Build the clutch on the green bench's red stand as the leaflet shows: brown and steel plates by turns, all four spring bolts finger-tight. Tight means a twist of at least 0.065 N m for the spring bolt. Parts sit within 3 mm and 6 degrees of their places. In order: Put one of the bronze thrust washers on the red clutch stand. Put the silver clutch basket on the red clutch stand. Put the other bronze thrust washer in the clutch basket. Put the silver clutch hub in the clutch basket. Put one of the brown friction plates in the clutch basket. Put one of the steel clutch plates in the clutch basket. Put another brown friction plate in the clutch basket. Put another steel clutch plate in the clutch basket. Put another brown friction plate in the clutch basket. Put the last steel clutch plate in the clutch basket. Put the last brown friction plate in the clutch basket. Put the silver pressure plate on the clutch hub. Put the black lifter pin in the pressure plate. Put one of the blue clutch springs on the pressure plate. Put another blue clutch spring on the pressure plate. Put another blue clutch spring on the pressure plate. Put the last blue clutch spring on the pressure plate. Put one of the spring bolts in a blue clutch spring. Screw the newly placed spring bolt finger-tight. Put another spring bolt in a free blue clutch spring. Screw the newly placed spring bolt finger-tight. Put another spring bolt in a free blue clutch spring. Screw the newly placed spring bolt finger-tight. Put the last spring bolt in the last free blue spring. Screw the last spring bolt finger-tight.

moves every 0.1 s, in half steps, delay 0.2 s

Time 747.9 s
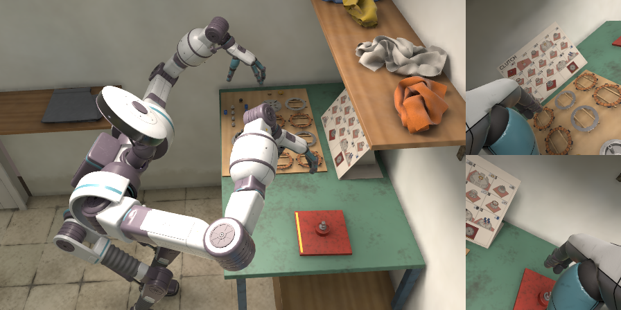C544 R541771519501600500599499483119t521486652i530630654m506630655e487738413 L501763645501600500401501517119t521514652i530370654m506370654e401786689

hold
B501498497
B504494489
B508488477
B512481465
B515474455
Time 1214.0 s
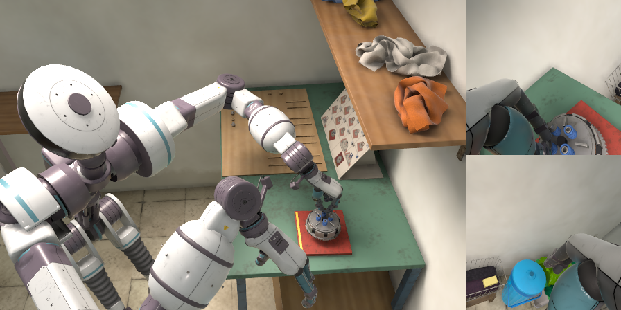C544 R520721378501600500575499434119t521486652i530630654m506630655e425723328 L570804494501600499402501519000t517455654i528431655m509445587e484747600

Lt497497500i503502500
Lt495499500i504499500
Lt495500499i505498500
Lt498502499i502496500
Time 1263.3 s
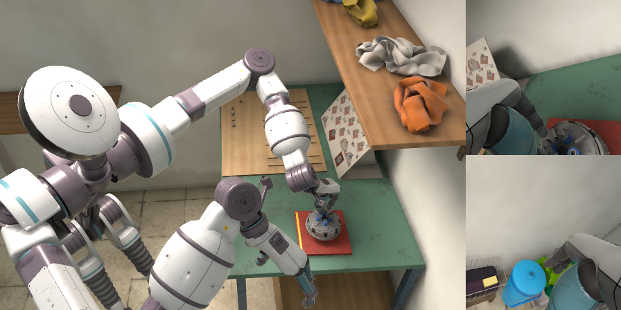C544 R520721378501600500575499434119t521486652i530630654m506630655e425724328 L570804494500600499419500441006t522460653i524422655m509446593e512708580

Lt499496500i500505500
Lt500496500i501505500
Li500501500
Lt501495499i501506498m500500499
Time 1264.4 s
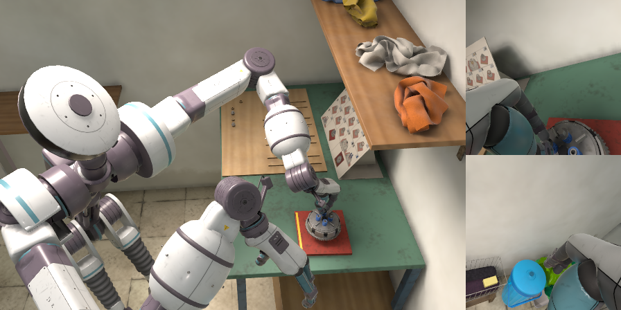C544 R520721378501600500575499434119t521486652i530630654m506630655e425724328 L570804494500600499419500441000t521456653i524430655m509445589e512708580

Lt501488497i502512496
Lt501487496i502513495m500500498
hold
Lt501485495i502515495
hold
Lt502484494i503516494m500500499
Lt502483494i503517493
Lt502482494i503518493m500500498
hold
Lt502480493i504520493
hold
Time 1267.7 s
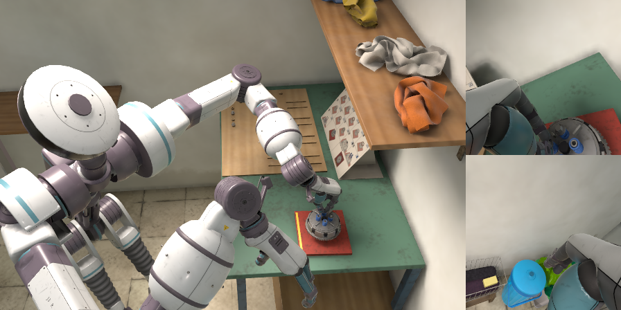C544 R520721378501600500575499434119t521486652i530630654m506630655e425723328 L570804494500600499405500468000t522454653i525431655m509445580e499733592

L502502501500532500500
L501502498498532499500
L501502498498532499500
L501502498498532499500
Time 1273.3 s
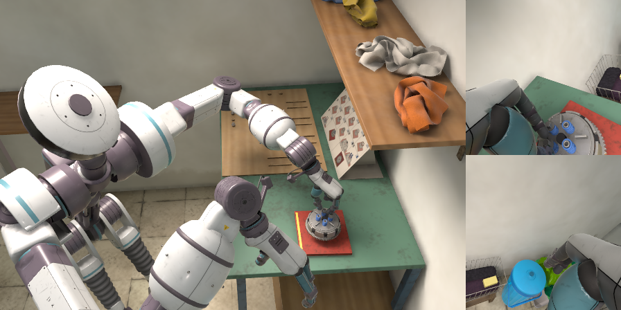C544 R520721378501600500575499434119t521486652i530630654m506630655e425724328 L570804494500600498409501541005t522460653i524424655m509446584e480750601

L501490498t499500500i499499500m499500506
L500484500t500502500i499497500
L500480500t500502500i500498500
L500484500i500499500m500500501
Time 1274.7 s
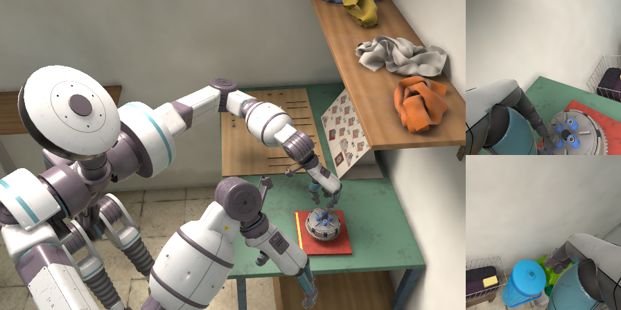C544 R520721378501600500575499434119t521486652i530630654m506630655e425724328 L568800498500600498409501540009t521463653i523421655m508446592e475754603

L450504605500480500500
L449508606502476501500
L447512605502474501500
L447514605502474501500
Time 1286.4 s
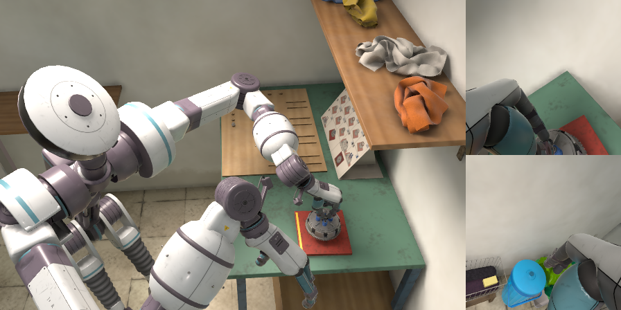C544 R520721378501600500575499434119t521486652i530630654m506630655e425724328 L569799483506600500400506495000t522455653i525430655m508444578e498740591

hold
hold
L500504500
L501508503497504501500
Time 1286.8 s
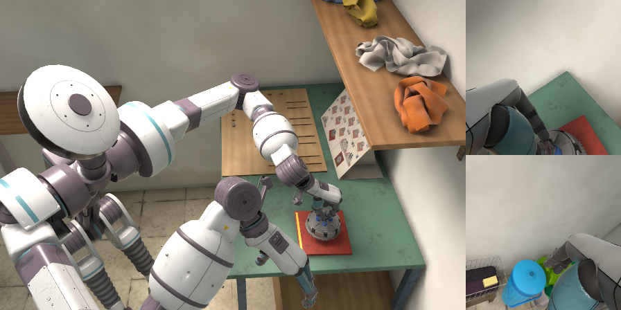C544 R520721378501600500575499434119t521486652i530630654m506630655e425723328 L569799483506600500400506495000t522455653i525430655m508444578e498741591

L501510503496504500500
L500510504
L500508500
L501506498
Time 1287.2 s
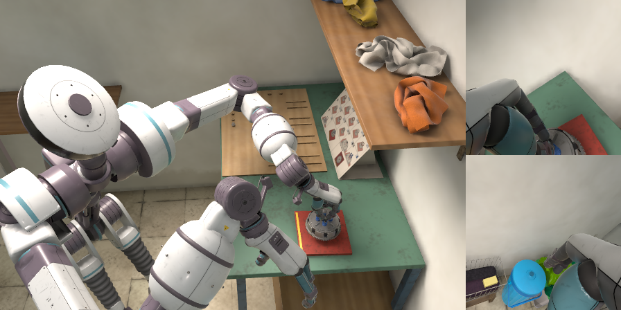C544 R520721378501600500575499434119t521486652i530630654m506630655e425723328 L569801483506600498400506496000t522455653i525430655m508444578e496744592

L501506498
L500506500
L499508502
L500500500
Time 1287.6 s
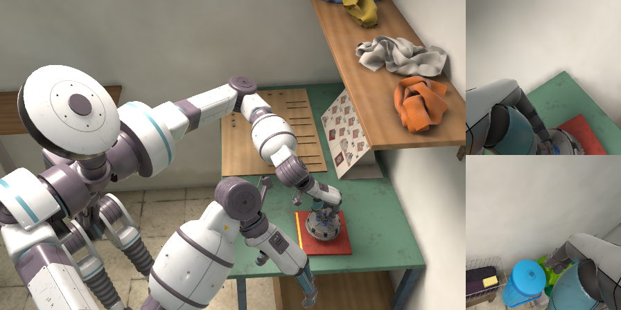C544 R520721378501600500575499434119t521486652i530630654m506630655e425723328 L569802483507600498400506496000t522455653i525430655m508444578e496745592

hold
hold
Lt501491497
hold
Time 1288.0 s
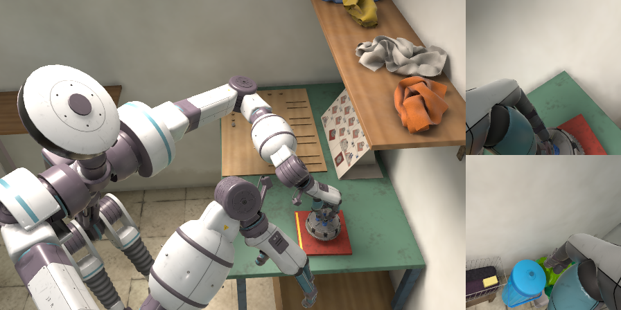C544 R520721378501600500575499434119t521486652i530630654m506630655e425723328 L569802483506600498400506496000t522455653i525430655m508444578e496745592

hold
L499496502
L501492503
L500494500
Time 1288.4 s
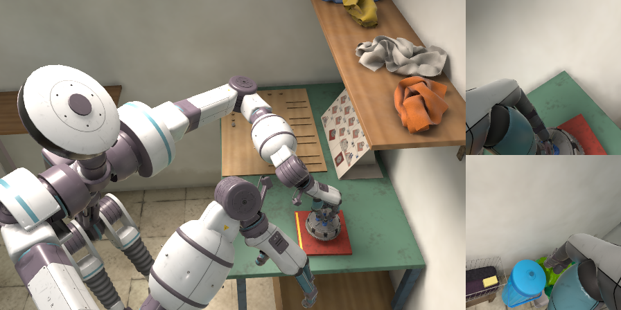C544 R520721378501600500575499434119t521486652i530630654m506630655e425723328 L569802483506600498400506496000t522455653i525430655m508444578e496745592

hold
hold
hold
hold
L500500500502502501500
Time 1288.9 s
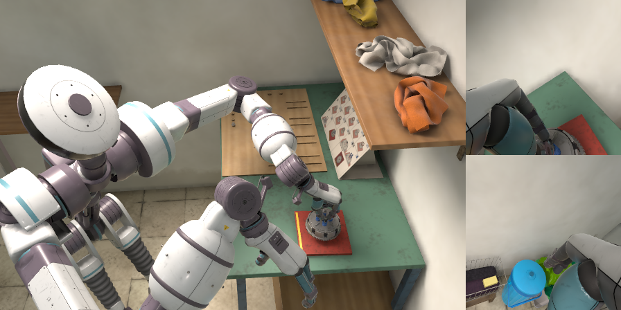C544 R520721378501600500575499434119t521486652i530630654m506630655e425723328 L569801483506600498400506496000t522455653i525430655m508444578e496745592

L500502500504506502500
L502504501504506500500
L501506503
L499508502
L500508500
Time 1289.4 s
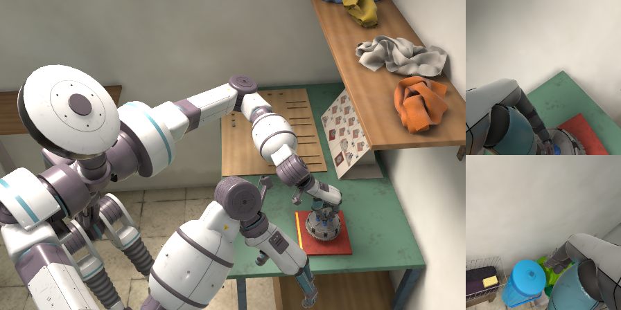C544 R520721378501600500575499434119t521486652i530630654m506630655e425723328 L569801483506600499400506499000t522455653i525430655m508444578e496744592

L500506500
L500506500
L500506500
hold
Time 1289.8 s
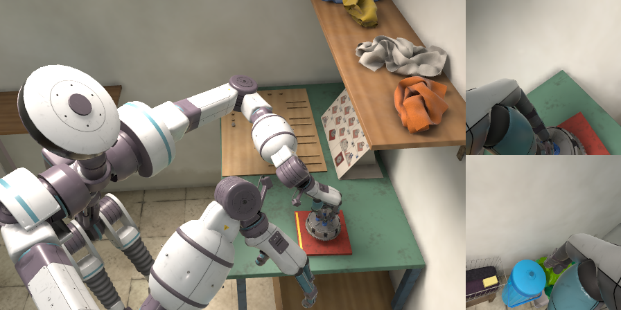C544 R520721378501600500575499434119t521486652i530630654m506630655e425723328 L569803483506600500400506500000t522455653i525430655m508444578e496744592

hold
Lt501494498i501507498
Lt500498499i500502499
Lt500501500i500499500
hold
Lt500501500i500499500
Lt500501500i500499500
Lt500503500i499497500
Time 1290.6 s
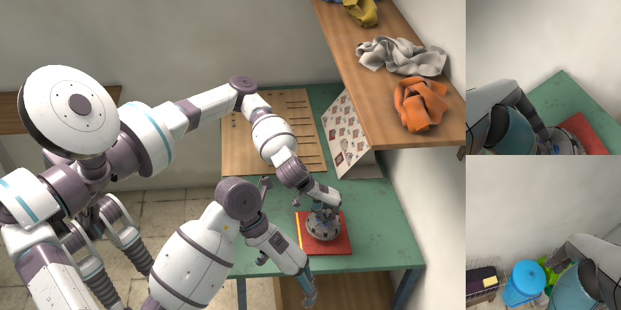C544 R520721378501600500575499434119t521486652i530630654m506630655e425723328 L569803483506600500400506500000t522456653i524427655m508444578e496744592

Lt500506500i499494500m500501503
Lt500507501i499494500m500500505
Lt500504500m500501510
L500500500499502502500t500501500i500499500
L500500500500514504500m500499505
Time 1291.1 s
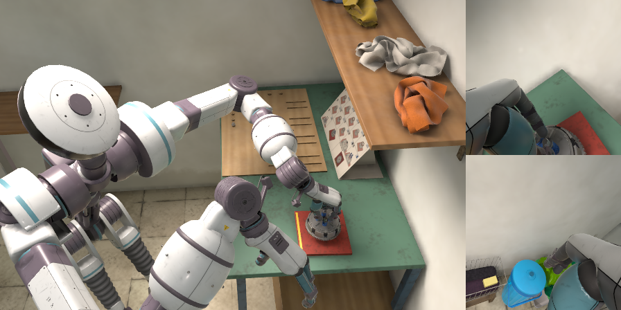C544 R520721378501600500575499434119t521486652i530630654m506630655e425723328 L569803483506600500400506500008t522462653i523422655m508445582e496744592

L503500499501528507500m500500503
L502500501500536509500m500500503
L502500501498534508500m500500503
L502500501498522504500m500500503
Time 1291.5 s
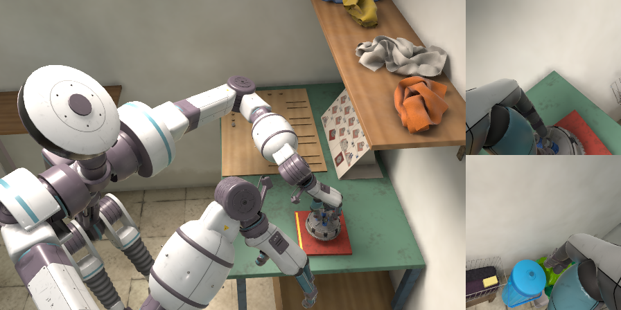C544 R520721378501600500575499434119t521486652i530630654m506630655e425723328 L569803483503600500401503512009t522462653i523421655m509445590e494745593

hold
hold
hold
hold
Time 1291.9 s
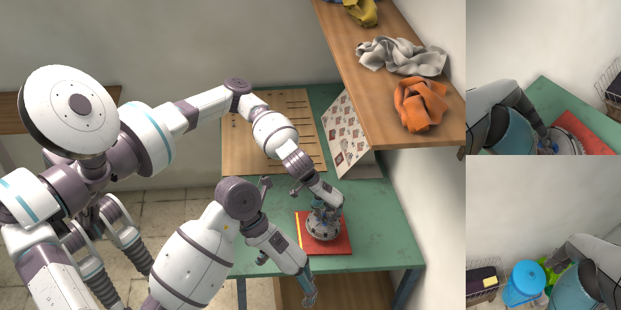C544 R520721378501600500575499434119t521486652i530630654m506630655e425723328 L569803483500600499403501525008t522462653i524421655m509446593e491748595

hold
Lt500498500i500503500
Lt500496500i501504500
Li501505500
Lt500497500i501505500
Lt500497500i500504500
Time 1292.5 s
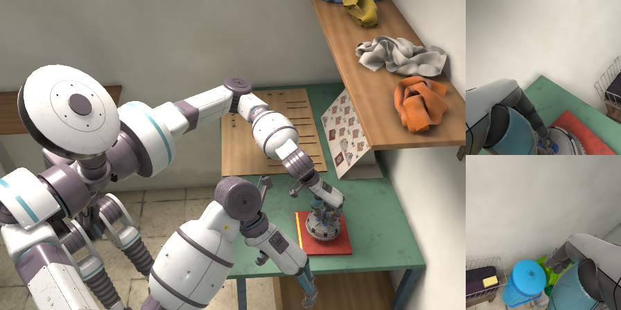C544 R520721378501600500575499434119t521486652i530630654m506630655e425723328 L569803483500600499403501525006t522461653i524423655m509446593e491748595

Lt499497500i499499500
Lt499497501
Lt500501500i500503499
Lt500498499i501508498m500500498
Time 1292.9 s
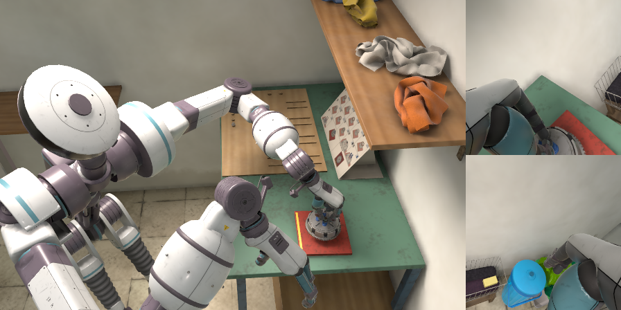C544 R520721378501600500575499434119t521486652i530630654m506630655e425723328 L569803483500600499403501525001t522457653i524426655m509446593e491748595

Lt500496498m500501496
hold
Lm500500496
Lt501496499m500500496
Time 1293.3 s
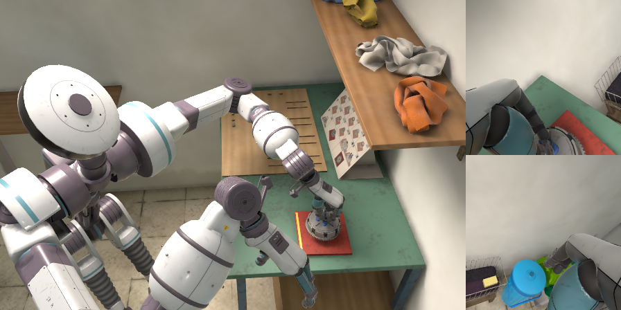C544 R520721378501600500575499434119t521486652i530630654m506630655e425723328 L569803483500600499403501525000t521456653i524428655m509446590e491748595

Li501506499m500500496
Lt501495498i501507498m500500496
Lt500494498i501508498m500500496
Lt501492498i502509497m500500496
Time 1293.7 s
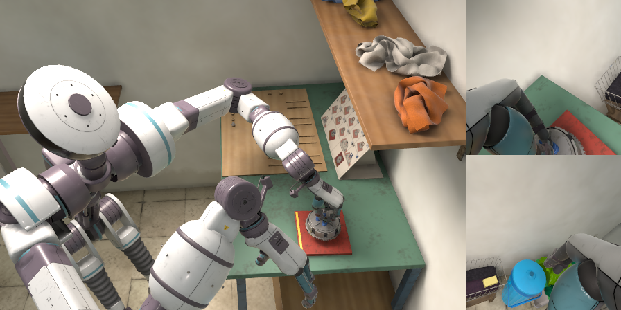C544 R520721378501600500575499434119t521486652i530630654m506630655e425723328 L569803483500600499403501525000t522456653i524428655m509446586e491748595

hold
Lm500499497
hold
Lm500499498
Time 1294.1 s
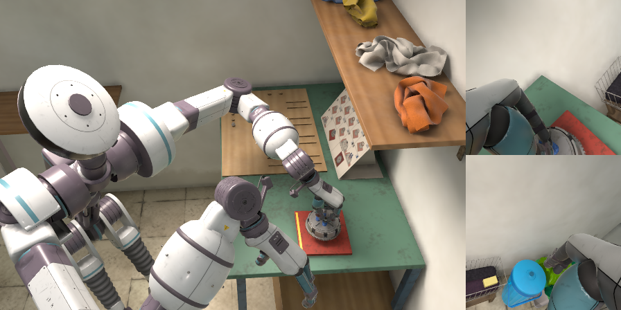C544 R520721378501600500575499434119t521486652i530630654m506630655e425723328 L569803483500600499403501525000t521456653i525429655m509446581e491748595

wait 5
Lt501496498i501504498m500500502
Lt500504500i501496500m500500503
Lt499505500i500495500m500500504
Lt500504500
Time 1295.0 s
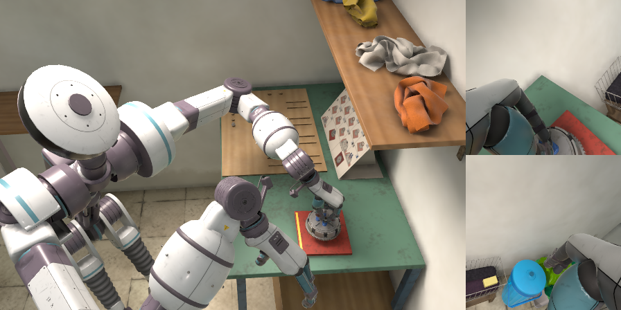C544 R520721378501600500575499434119t521486652i530630654m506630655e425723328 L569803483500600499403501525000t521456652i525429654m509445580e491748595

Lt501502500i498498500m500500503
Lt502501500
Lt503499500i499501500m500500502
Lt502495499i500505499
Lt501489498i501511498m500500502
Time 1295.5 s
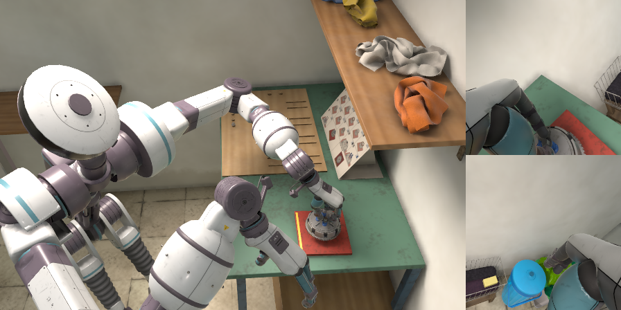C544 R520721378501600500575499434119t521486652i530630654m506630655e425723328 L569803483500600499403501525005t522460652i524424654m509445585e491748595

Lt501486497i502514497
Lt498489498i502512497
Li502512497
Lt498489497i503512496
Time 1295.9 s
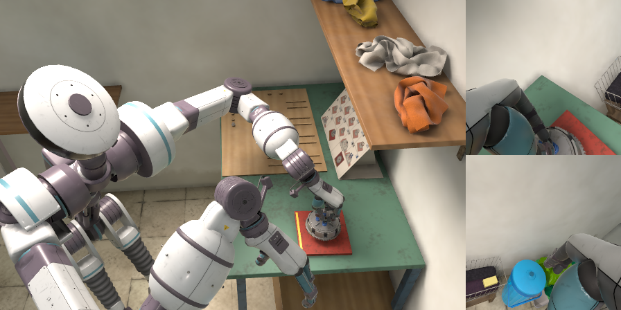C544 R520721378501600500575499434119t521486652i530630654m506630655e425723328 L569803483500600499403501525000t524455652i524429654m509445586e491748595

Lt498489497i504512496
Lt497488497m500500501
Lt498487497i504512496
Lt499486498i503513497
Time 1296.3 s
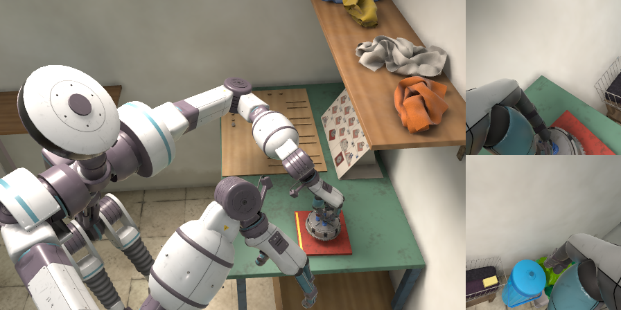C544 R520721378501600500575499434119t521486652i530630654m506630655e425723328 L569803483500600499403501525000t520454653i527430655m509445587e491748595

Lt500486498
Li500513497
Lt496498499i502502499
Lt494500499i504500499
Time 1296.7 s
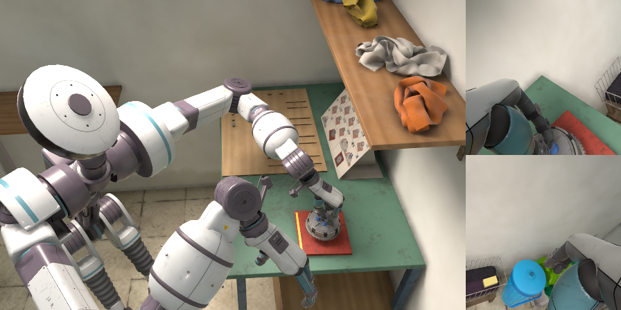C544 R520721378501600500575499434119t521486652i530630654m506630655e425723328 L569803483500600499403501525000t514451653i532433655m509445587e491748595

Lt495502499i505498499
Lt499505500i501495500
Lt506508500i494492500
Lt512508500i488492500
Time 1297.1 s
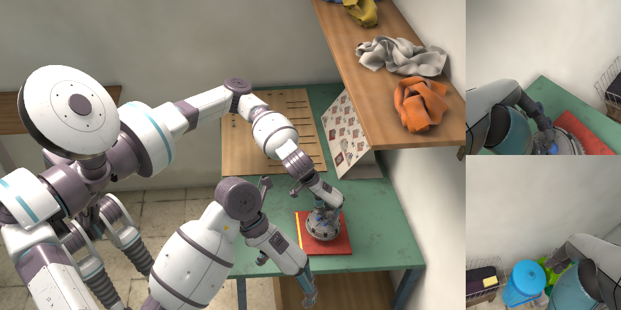C544 R520721378501600500575499434119t521486652i530630654m506630655e425723328 L569803483500600499403501525000t508451652i537433654m509445587e491748595

Lt513506500i488495500
Lt509500500i493501500
Lt505493499i499508499
Lt502487498i502513498
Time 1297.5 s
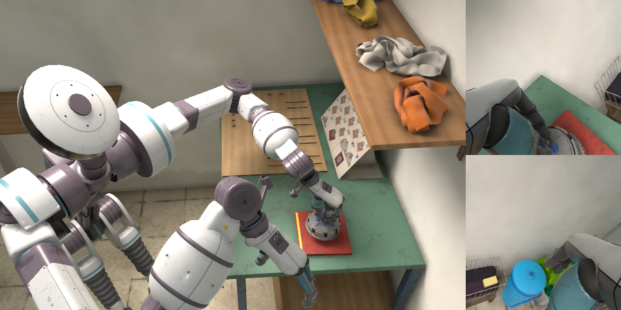C544 R520721378501600500575499434119t521486652i530630654m506630655e425723328 L569803483500600499403501525004t522459652i524425654m509445587e491748595

Lt498488497i502513497
hold
Lt498489497i502512496
Lt498489497i503512496
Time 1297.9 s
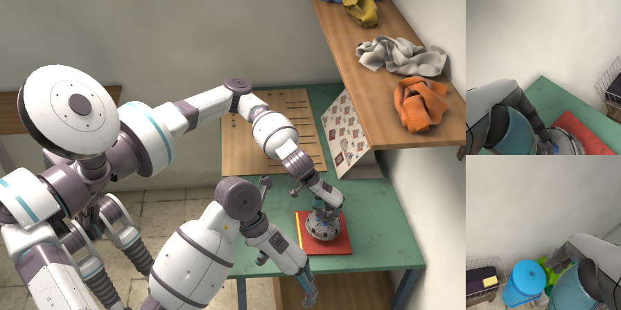C544 R520721378501600500575499434119t521486652i530630654m506630655e425723328 L569803483500600499403501525000t522455653i524429655m509445587e491748595

Lt498488497i504512496
Lt498487497i505512496
Lt498487497i504513496
Lt499486497
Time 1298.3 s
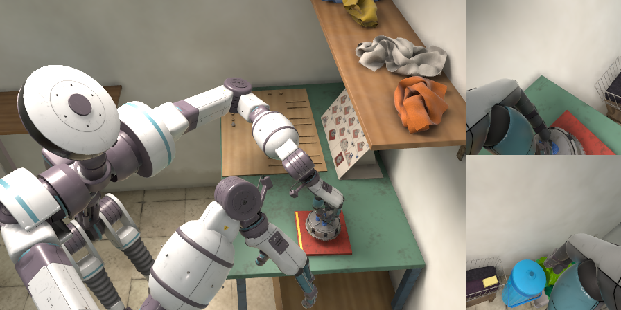C544 R520721378501600500575499434119t521486652i530630654m506630655e425723328 L569803483500600499403501525000t519454653i527430655m509445587e491748595

Lt501487498i501513497
Lt496497500i502503500
Lt495500500i504501500
Lt495501499i505499499
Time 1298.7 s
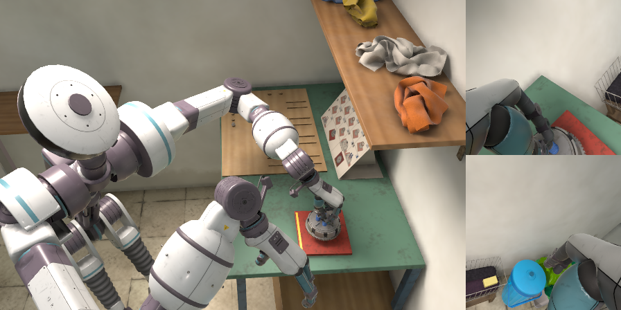C544 R520721378501600500575499434119t521486652i530630654m506630655e425723328 L569803483500600499403501525000t513450653i534434655m509445587e491748595

Lt498503500i502497500
Lt504507500i497493500
Lt510509500i490492500
Lt514508500i488493500
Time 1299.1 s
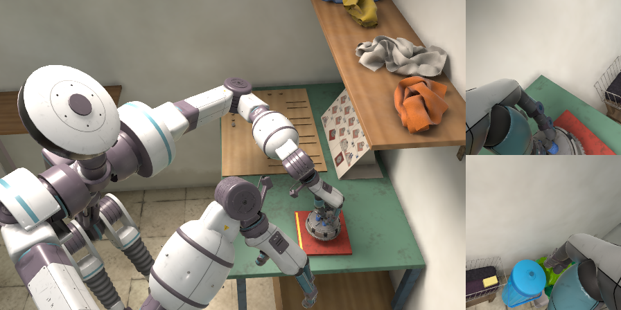C544 R520721378501600500575499434119t521486652i530630654m506630655e425723328 L569803483500600499403501525000t509452653i537432655m509445587e491748595

Lt510503500i491498500
Lt506495499i497505499
Lt502489498i500512498
Lt501486497i501514497
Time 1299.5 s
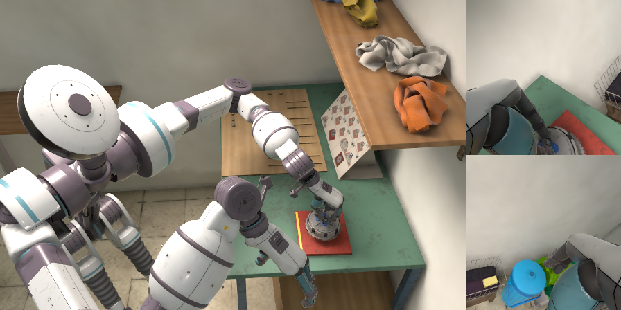C544 R520721378501600500575499434119t521486652i530630654m506630655e425723328 L569803483500600499403501525004t523459653i524425655m509445587e491748595

Lt498489498i502512497
hold
Lt498489497i503512496
Lt498488497i504512496
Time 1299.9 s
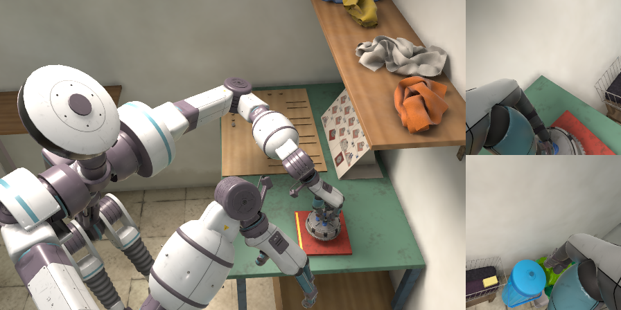C544 R520721378501600500575499434119t521486652i530630654m506630655e425723328 L569803483500600499403501525000t522455653i524429655m509445587e491748595

Lt498488497i504513496
Lt498487497i504513496
Lt499486497i502513496
Li501513496
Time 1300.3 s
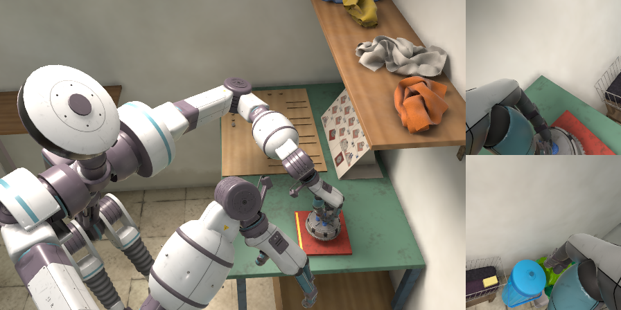C544 R520721378501600500575499434119t521486652i530630654m506630655e425723328 L569803483500600499403501525000t519454653i529430655m509445587e491748595

hold
Lt496498500i503502500
Lt494500500i505499500
Lt495502500i504498500
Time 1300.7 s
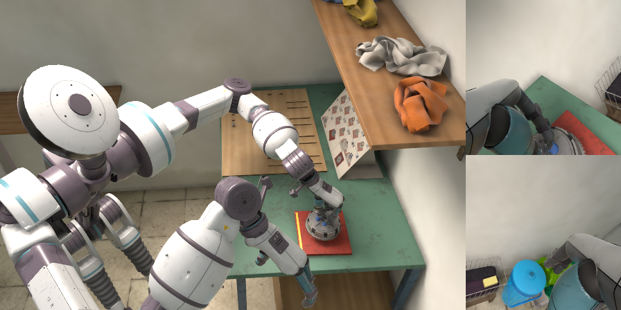C544 R520721378501600500575499434119t521486652i530630654m506630655e425723328 L569803483500600499403501525000t514451653i533434655m509445587e491748595

Lt500506500i499495500
Lt507508500i493492500
L500500500t513508500i488492500
Lt513505500i490496500
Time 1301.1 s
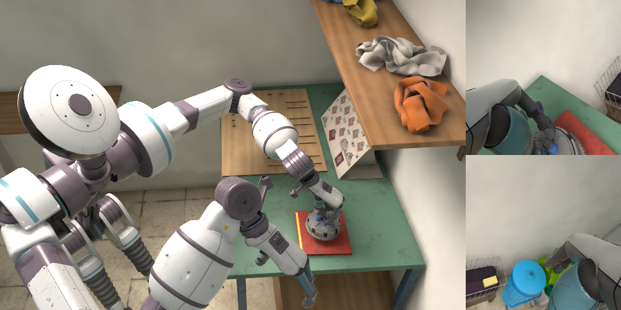C544 R520721378501600500575499434119t521486652i530630654m506630655e425723328 L569803483500600499403501525000t510454653i536431655m509445587e491748595

Lt508499499i494502499
Lt503491498i499509498
Lt501487497i501514497
Lt498489497i502513497
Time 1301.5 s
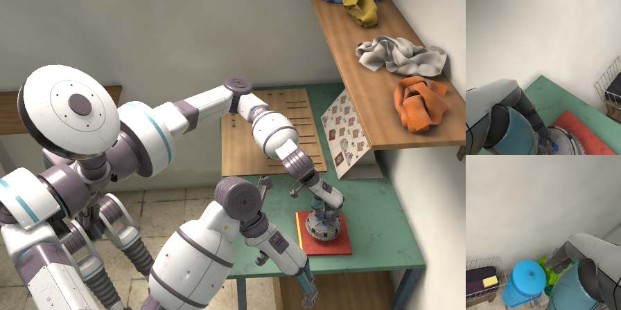C544 R520721378501600500575499434119t521486652i530630654m506630655e425723328 L569803483500600499403501525002t523458653i524426655m509445587e491748595

hold
Lt498489497i503512496
Lt498489497
Lt498488497i504512496
